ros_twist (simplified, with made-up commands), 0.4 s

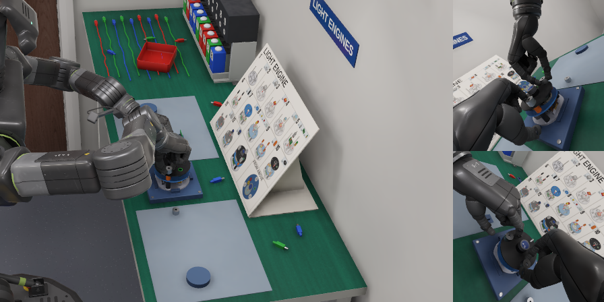R 464 -59 84, 0 1 -100, 84 54 1, 4, tips 16 33 124, 16 61 125, 7 44 64, -10 41 57, -22 41 51. L 463 24 61, 36 -40 -84, -56 63 -54, 29, tips 15 -16 124, 15 -77 125, 6 -44 74, -10 -40 66, -21 -39 60. Base. Camera 163 -1469 1246, 24 76 -60, 97 -25 8

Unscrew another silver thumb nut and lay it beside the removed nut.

right_twist: {linear: {x: -0.001, y: -0.001, z: -0.001}, angular: {x: -0.02, y: 0.01, z: -0.59}}
right_gripper: {position: 0.006}
right_thumb: {thumb_x: 0.000, thumb_y: -0.026, thumb_z: 0.007}
right_index: {index_x: -0.004, index_y: 0.025, index_z: 0.006}
right_middle: {middle_x: 0.000, middle_y: 0.001, middle_z: 0.001}
right_ring: {ring_x: -0.001, ring_y: 0.000, ring_z: -0.003}
right_little: {little_x: 0.000, little_y: 0.000, little_z: 0.000}
left_twist: {linear: {x: 0.000, y: 0.000, z: 0.000}, angular: {x: 0.00, y: 0.00, z: 0.00}}
left_gripper: {position: 0.026}
left_thumb: {thumb_x: 0.000, thumb_y: 0.000, thumb_z: 0.000}
left_index: {index_x: 0.000, index_y: 0.000, index_z: 0.000}
left_middle: {middle_x: 0.000, middle_y: 0.000, middle_z: 0.000}
left_ring: {ring_x: 0.000, ring_y: 0.000, ring_z: 0.000}
left_little: {little_x: 0.000, little_y: 0.000, little_z: 0.000}
cmd_vel: {linear: {x: 0.000, y: 0.000}, angular: {z: 0.000}}
